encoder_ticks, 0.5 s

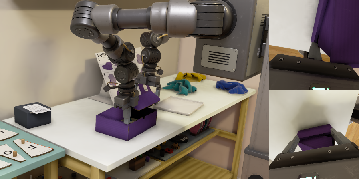R joints 79 20 -102 92 -70 -9 67, 502 -126 906, 0 10 -99, -100 -7 0, 108. L joints 87 21 -124 113 -50 -16 0, 415 134 888, 2 -14 -99, 7 -99 14, 0. Torso joints 844. Camera -382 1250 1390, 55 -80 -26, -81 -58 6
2946,2281,892,3099,1257,1949,2806,108,3041,2286,635,3336,1483,1864,2050,0,844

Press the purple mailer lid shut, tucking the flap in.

2914,2255,882,3056,1280,1931,2787,108,3091,2311,653,3383,1455,1888,2234,0,843
